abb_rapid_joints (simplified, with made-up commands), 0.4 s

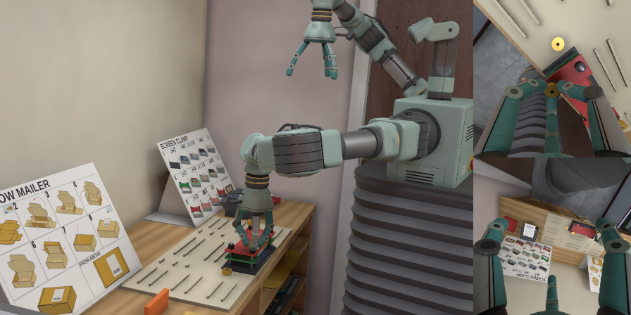R joints 131 9 -80 79 -107 144 114, 382 1 512, 0 0 -100, 0 100 0, 142, tips 0 -82 147, 71 41 147, -71 41 147. L joints 90 76 -103 127 -127 95 27, 355 372 89, 0 0 -100, 100 8 0, 18, tips 0 17 146, 15 -9 146, -15 -9 146. Torso joints 414. Base. Camera -283 1517 577, 51 -84 -20, -85 -53 6
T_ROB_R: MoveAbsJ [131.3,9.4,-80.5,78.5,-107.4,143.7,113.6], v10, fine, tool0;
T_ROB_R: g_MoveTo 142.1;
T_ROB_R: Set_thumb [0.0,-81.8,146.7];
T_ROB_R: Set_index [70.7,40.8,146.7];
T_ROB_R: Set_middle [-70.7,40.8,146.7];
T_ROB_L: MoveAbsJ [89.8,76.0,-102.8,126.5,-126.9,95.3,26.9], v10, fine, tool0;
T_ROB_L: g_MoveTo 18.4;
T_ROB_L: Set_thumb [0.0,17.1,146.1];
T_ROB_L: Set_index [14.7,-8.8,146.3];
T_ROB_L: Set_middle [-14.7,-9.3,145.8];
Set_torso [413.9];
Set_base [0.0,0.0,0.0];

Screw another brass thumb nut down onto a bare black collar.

T_ROB_R: MoveAbsJ [131.5,9.4,-80.6,78.3,-107.4,143.9,113.4], v10, fine, tool0;
T_ROB_L: MoveAbsJ [96.5,75.4,-110.4,126.7,-125.2,92.8,-23.8], v80, fine, tool0;
T_ROB_L: g_MoveTo 3.4;
T_ROB_L: Set_thumb [0.0,5.3,140.3];
T_ROB_L: Set_index [0.4,1.7,137.4];
T_ROB_L: Set_middle [-0.7,0.7,137.8];
Set_torso [412.9];
Set_base [0.1,0.1,0.0];
